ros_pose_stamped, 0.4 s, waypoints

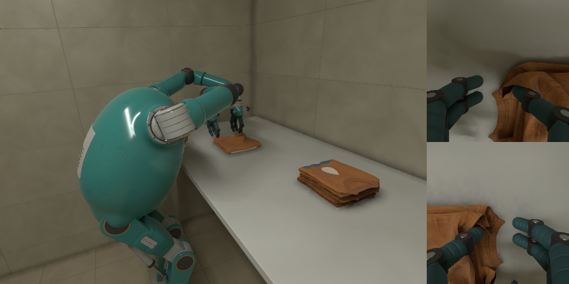R 425 238 44, 17 2 -99, 0 100 2, 37, tips 0 -28 145, 12 27 147, -12 27 146. L 565 235 47, 0 2 -100, -1 -100 -2, 37, tips 0 28 146, 12 -27 146, -12 -27 146. Base. Camera -102 -993 490, 36 87 -34, 91 -40 -5
right_pose: {position: {x: 0.4253, y: 0.2381, z: 0.0443}, orientation: {x: 0.003, y: 0.996, z: 0.008, w: 0.083}}
right_gripper: {position: 0.0372}
right_thumb: {thumb_x: 0.0000, thumb_y: -0.0277, thumb_z: 0.1452}
right_index: {index_x: 0.0115, index_y: 0.0266, index_z: 0.1468}
right_middle: {middle_x: -0.0115, middle_y: 0.0266, middle_z: 0.1464}
left_pose: {position: {x: 0.5654, y: 0.2352, z: 0.0467}, orientation: {x: -1.000, y: 0.004, z: 0.001, w: 0.008}}
left_gripper: {position: 0.0375}
left_thumb: {thumb_x: 0.0000, thumb_y: 0.0279, thumb_z: 0.1456}
left_index: {index_x: 0.0115, index_y: -0.0266, index_z: 0.1465}
left_middle: {middle_x: -0.0115, middle_y: -0.0268, middle_z: 0.1463}
base: {forward: 0.0000, left: 0.0000, turn_left: 0.000}

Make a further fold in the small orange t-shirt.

right_pose: {position: {x: 0.4256, y: 0.2504, z: 0.0482}, orientation: {x: 0.003, y: 0.996, z: 0.014, w: 0.083}}
right_gripper: {position: 0.0375}
right_thumb: {thumb_x: 0.0000, thumb_y: -0.0280, thumb_z: 0.1451}
right_index: {index_x: 0.0115, index_y: 0.0269, index_z: 0.1468}
right_middle: {middle_x: -0.0115, middle_y: 0.0263, middle_z: 0.1463}
left_pose: {position: {x: 0.5657, y: 0.2487, z: 0.0492}, orientation: {x: -1.000, y: 0.004, z: -0.001, w: 0.019}}
left_gripper: {position: 0.0369}
left_thumb: {thumb_x: 0.0000, thumb_y: 0.0276, thumb_z: 0.1456}
left_index: {index_x: 0.0115, index_y: -0.0263, index_z: 0.1464}
left_middle: {middle_x: -0.0115, middle_y: -0.0265, middle_z: 0.1463}
base: {forward: -0.0001, left: 0.0000, turn_left: 0.000}
